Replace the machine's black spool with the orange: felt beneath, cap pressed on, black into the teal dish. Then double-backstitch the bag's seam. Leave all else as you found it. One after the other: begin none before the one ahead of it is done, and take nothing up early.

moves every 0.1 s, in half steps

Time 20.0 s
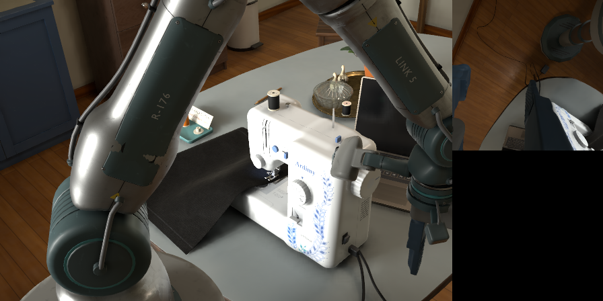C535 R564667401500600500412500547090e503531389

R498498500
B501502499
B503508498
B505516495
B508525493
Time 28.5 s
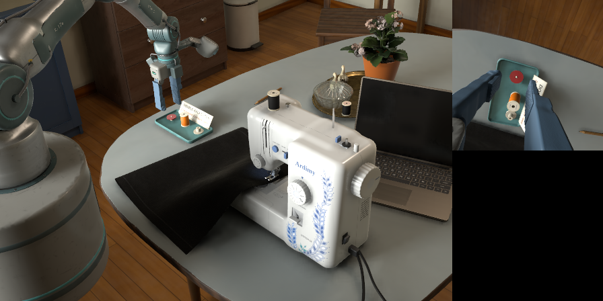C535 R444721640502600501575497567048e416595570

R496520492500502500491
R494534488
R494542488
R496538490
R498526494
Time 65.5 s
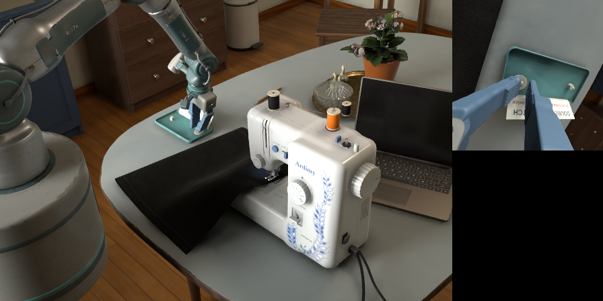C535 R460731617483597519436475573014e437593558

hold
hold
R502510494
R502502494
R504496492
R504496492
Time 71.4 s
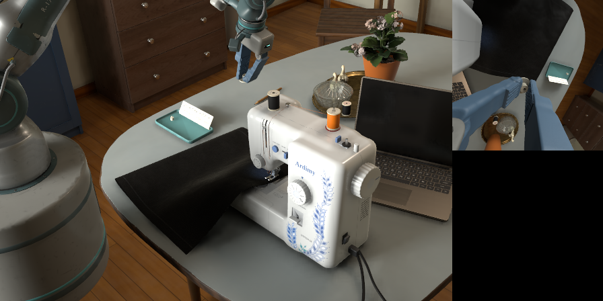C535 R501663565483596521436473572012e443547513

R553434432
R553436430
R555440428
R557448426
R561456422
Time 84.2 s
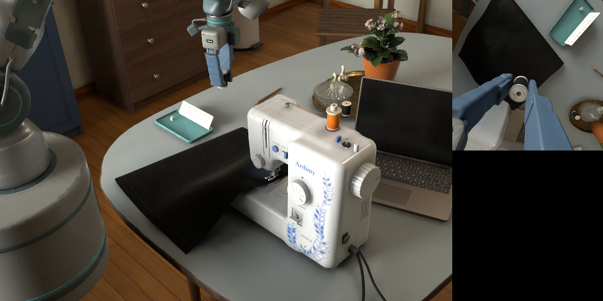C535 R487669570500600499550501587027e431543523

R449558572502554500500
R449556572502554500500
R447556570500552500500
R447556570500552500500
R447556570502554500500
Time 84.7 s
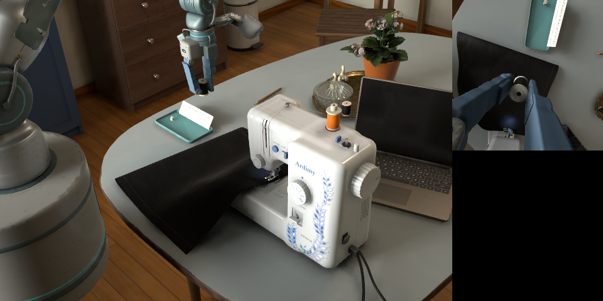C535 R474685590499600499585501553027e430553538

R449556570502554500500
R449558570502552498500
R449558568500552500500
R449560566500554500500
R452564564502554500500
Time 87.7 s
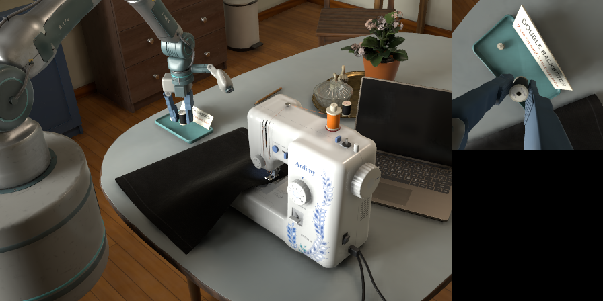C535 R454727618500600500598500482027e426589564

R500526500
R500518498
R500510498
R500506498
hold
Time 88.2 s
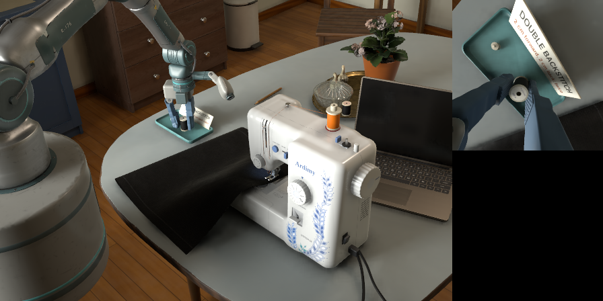C535 R455732619500600500598500482027e426593565

hold
R500498498500500500510
hold
hold
hold
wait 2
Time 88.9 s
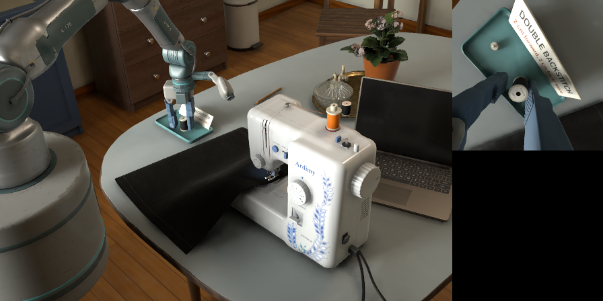C535 R455732619500600499598500482037e426594565

R502486496
R504474496
R504450496
R500430496500500500463
R496412490
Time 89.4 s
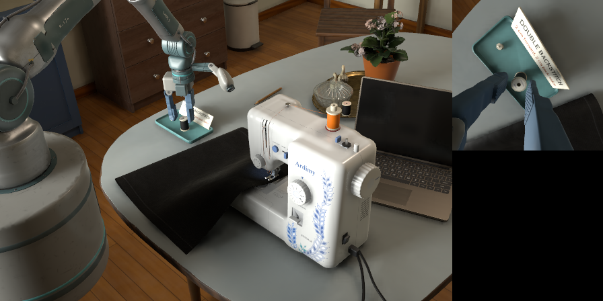C535 R455723618500600500598500482037e426586563

R490408478500498504500
R478414456502494516500
R468424436502490528500
R461432424502488534500
R455436420502488534500
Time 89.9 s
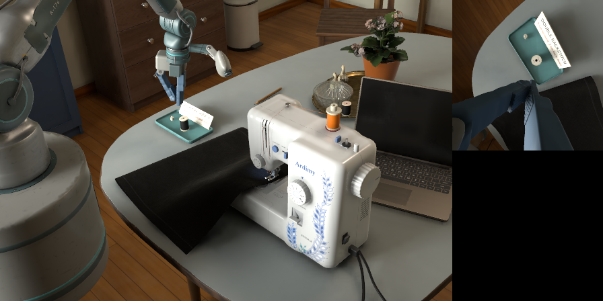C535 R448702606484599501598516488000e426566552

R453436416502488534500
R453436416504490534500
R455436418512496532500
R457436420522504530500
R457436420526508528500
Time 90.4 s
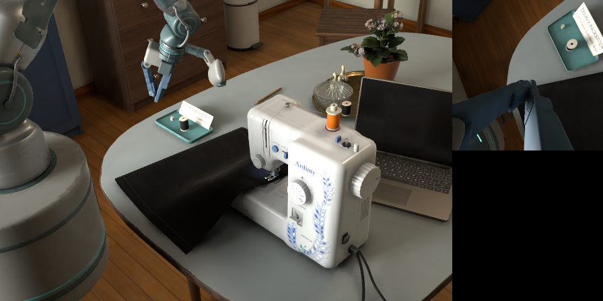C535 R436685585457590510590544497000e428550535

R457436422528510528500
R457436424528512528500
R457434422528512528500
R459436422530510528500
R467440422530512528500
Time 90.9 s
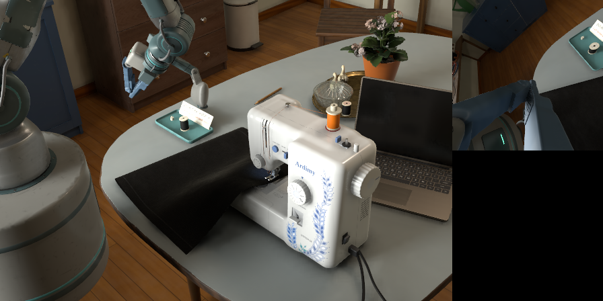C535 R426670567442573535578562502000e429537515

R493456424532524524500
R519476428534536520500
R549498434534548516500
R572514437532556512500
R582522437530556504500
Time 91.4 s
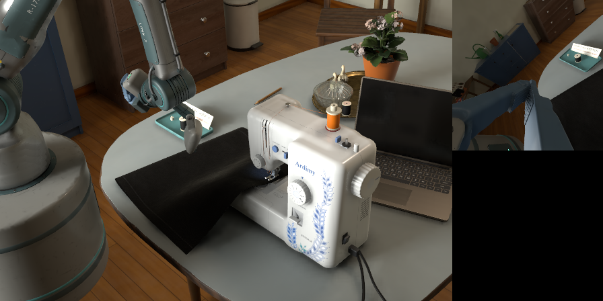C535 R430663548449546573567574501000e446542492

R584524437526554494500
R586526437518554482500
R586528437514554476500
R586528435514554474500
R588528435512552472500
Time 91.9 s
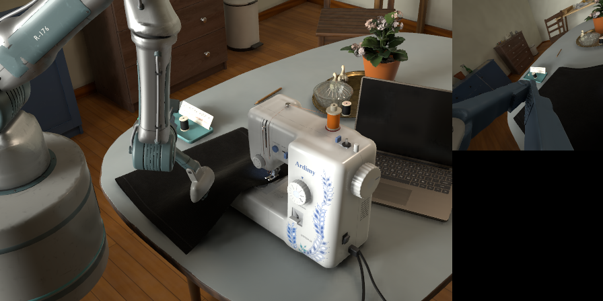C535 R456671529503529596572566478000e460557466

R587526433508550470500
R585526433502546466500
R585528431490540460500
R585528431480536456500
R583526431474534456500
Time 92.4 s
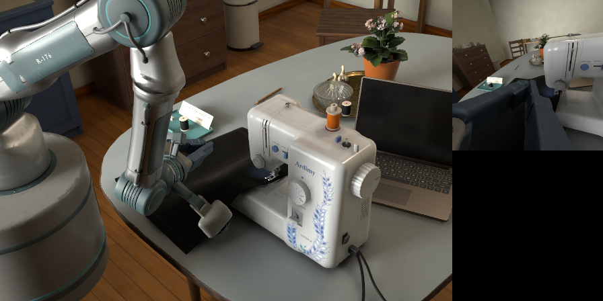C535 R479678510548523585576538447000e464571449

R582524435474534456500
R578522451476532456500
R572518469478528462500
R562512494486518476500
R552506512
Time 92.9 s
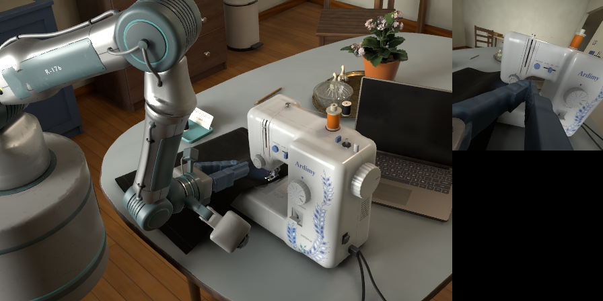C535 R499685498574518565566501425000e469580450

R544504524
R538502528
R526500524
R514498516
R504498508
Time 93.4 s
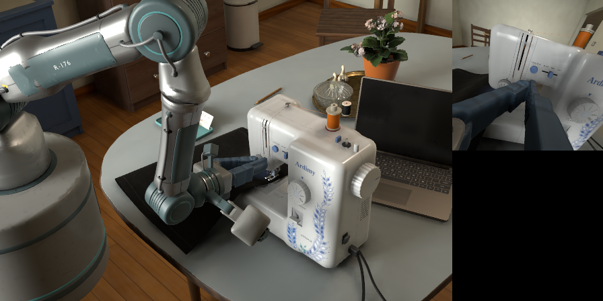C535 R509686504575517564565500424000e472581459

R502498504
hold
hold
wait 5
R494496502
hold
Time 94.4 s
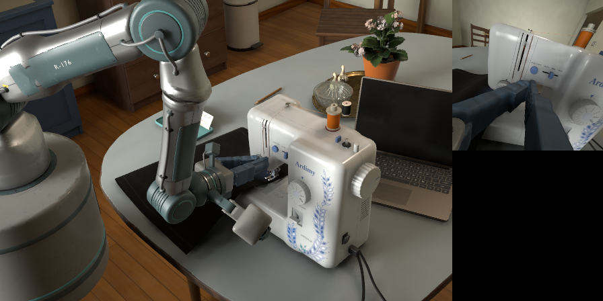C535 R509686504575517564565500424000e472581460

hold
R498498500
hold
R500496502
R508486512500498498500
R516478524500496498500
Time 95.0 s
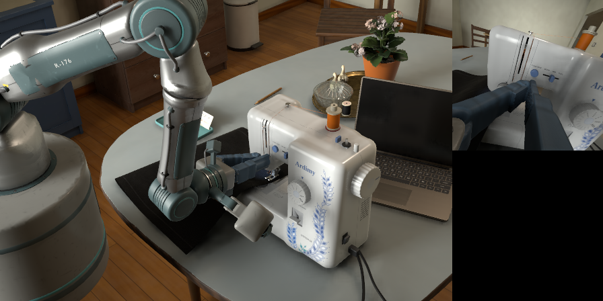C535 R511684506574517565566500425000e472580461

R518482526
R516488520
R508494510
R500496500
R488500484
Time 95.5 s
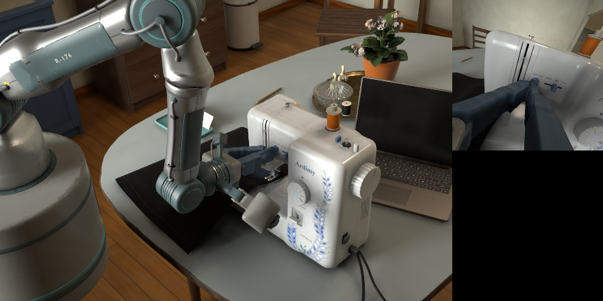C535 R513683509573517566567500426000e472577465

R476506466
R470524442
R475544424
R495564412
R519572408
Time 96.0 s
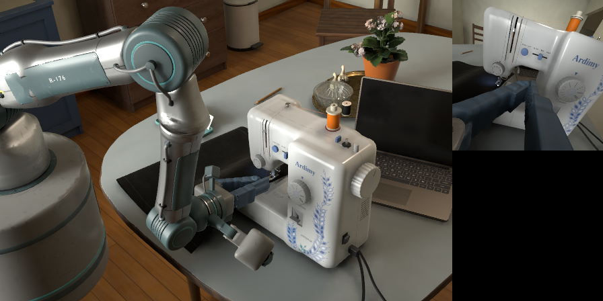C535 R509694491573516566567500426000e471587447

R543562424
R560546446500500500500
R554524476
R538508496
R518498504
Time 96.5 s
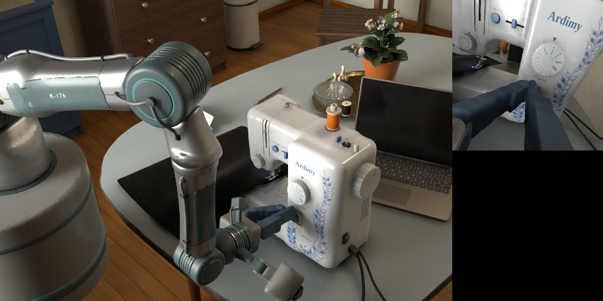C535 R522703482573516566567500426000e471598439

R504500504
R498506502
R496514500
R498518500
R498518500
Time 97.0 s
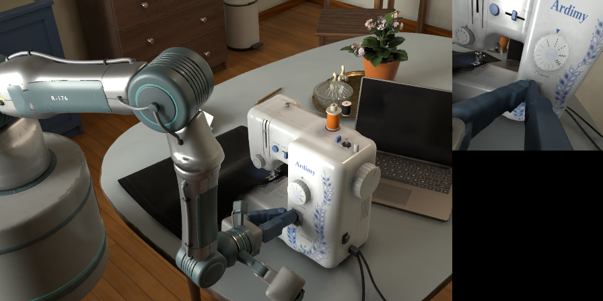C535 R522707482573516566567500426000e472601439

hold
hold
R496508500
hold
hold
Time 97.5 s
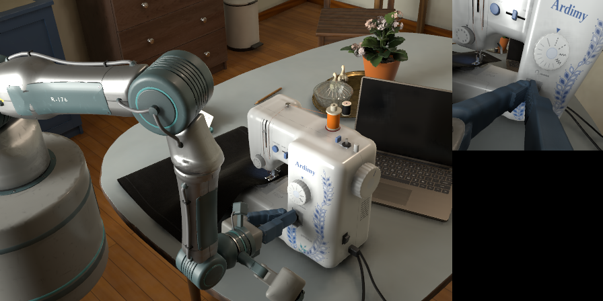C535 R522707482574515566567500426000e472602439

hold
hold
hold
hold
hold
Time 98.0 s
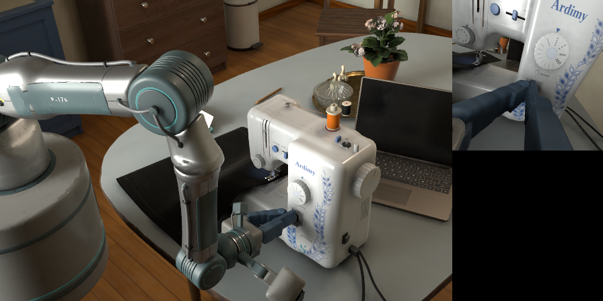C535 R522707482574515566567500426000e472602439

hold
hold
R498500500
R498492500
R498482500
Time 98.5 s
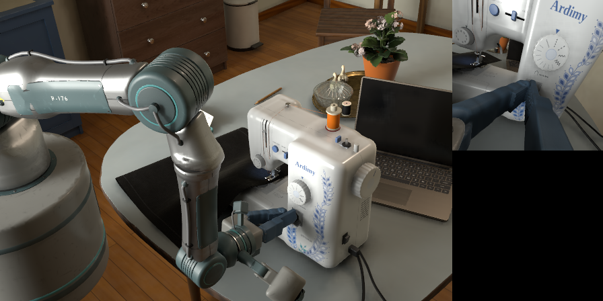C535 R522706482573516566567500426000e472601439

R496478500
R496484500
hold
hold
hold
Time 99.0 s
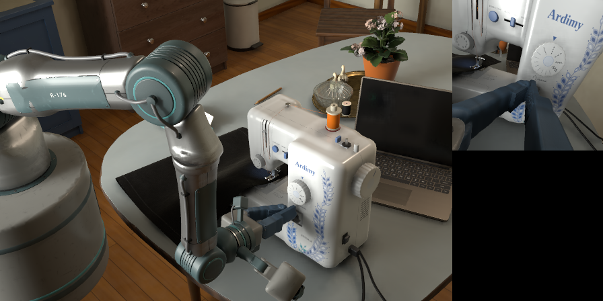C535 R522704482573516566567500426000e471598440

hold
hold
hold
hold
hold
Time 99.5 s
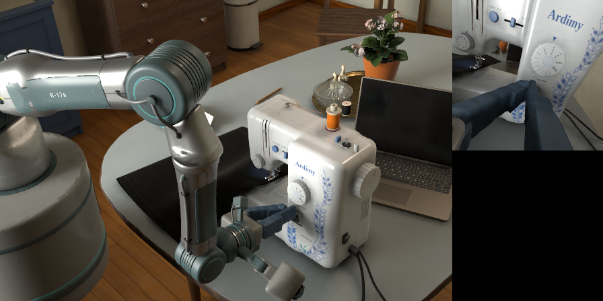C535 R522703482573516566567500426000e471598440

hold
hold
R498498500
R498506500
R496516500
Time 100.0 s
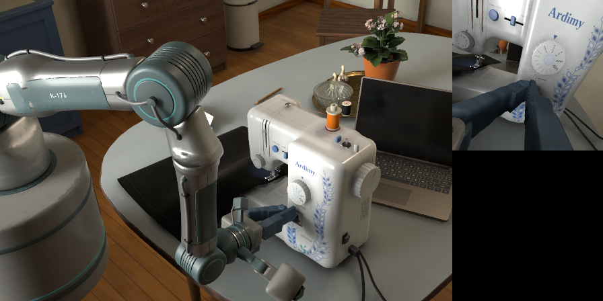C535 R522704482573516566567500426000e471599440

R496520500
R498518500
hold
hold
R498508502
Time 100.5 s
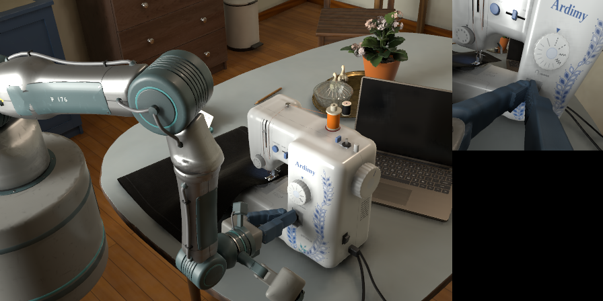C535 R522707482573515566567500426000e472602439

hold
hold
hold
hold
hold
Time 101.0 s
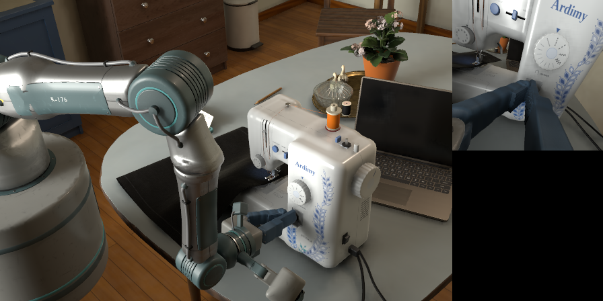C535 R522707482574515566567500426000e472602439

hold
hold
hold
hold
R498500500
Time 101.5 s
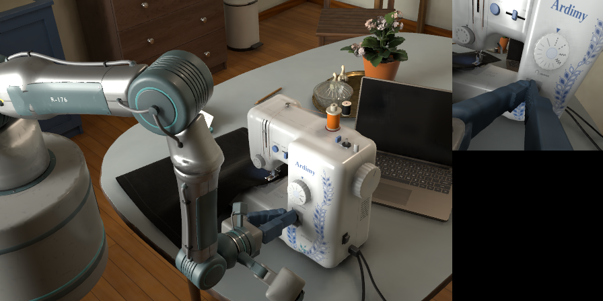C535 R522707482574515566567500426000e472602439

R496492500
R492482498
R482476498
R456470510
R434462531
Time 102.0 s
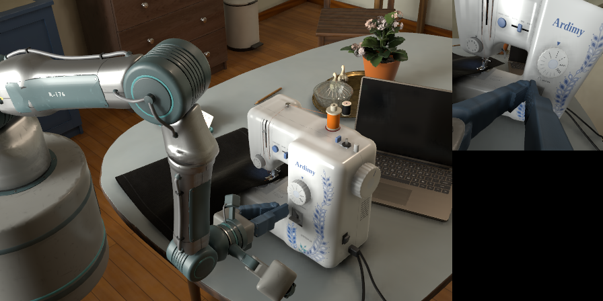C535 R516701483574517566567500425000e471597439

R436438564
R457416592
R485418604
R507434598
R519460570
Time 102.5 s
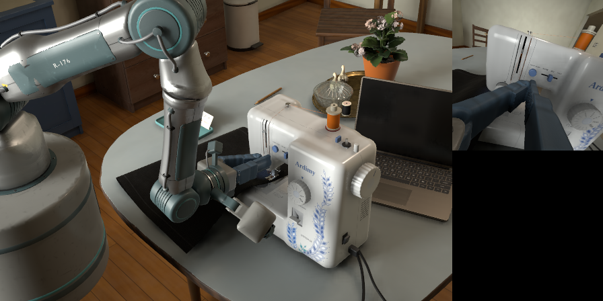C535 R511684507574517566567500425000e472580460

R520480538
R512492512
hold
R502496502
hold
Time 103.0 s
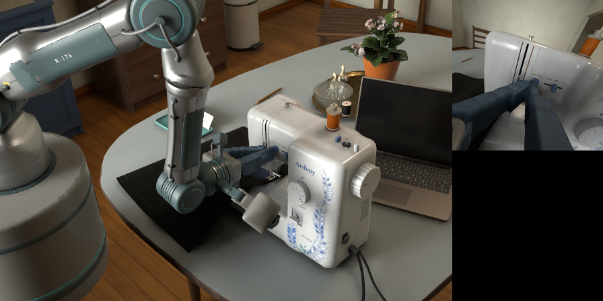C535 R513683509573517566567500426000e472578465

hold
R494498494
R484498486500500500540
R468496470500500500540
R454494460500500500540
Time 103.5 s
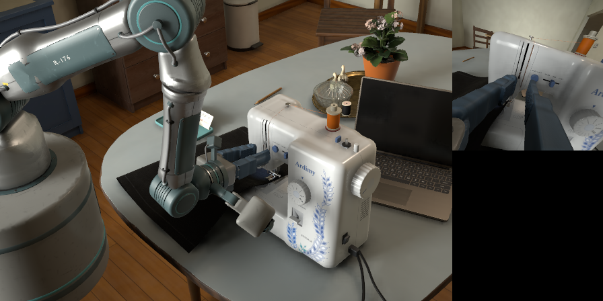C535 R509683505573517566567500425035e471578462

R446490450500500500540
R444490448500500500540
R450490454500500498535
R460492464
R472494478
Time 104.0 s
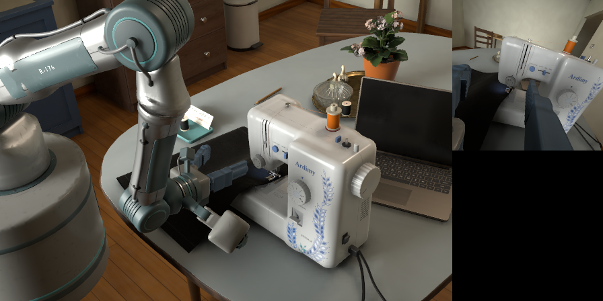C535 R497681494574516566566500425090e466577445

R482496486
R490496494
hold
hold
hold
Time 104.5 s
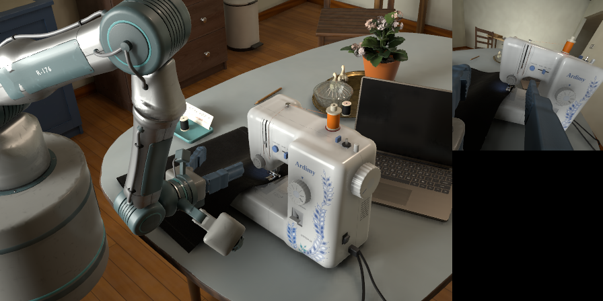C535 R495680493574516566567500425090e465577442

hold
hold
hold
hold
hold
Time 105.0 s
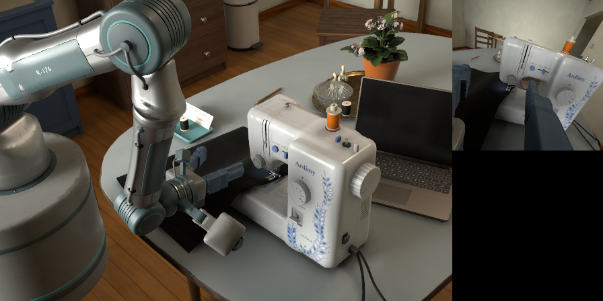C535 R495680493574516566567500425090e465577442

done
